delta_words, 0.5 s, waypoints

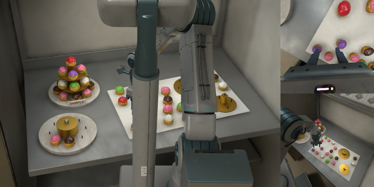R 6 994 1205, 0 100 -1, 52 1 85, 52. Camera 1068, 1 61 79, 100 -1 0

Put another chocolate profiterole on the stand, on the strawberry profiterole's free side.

R right 177 down 4 away 95 ccw 9
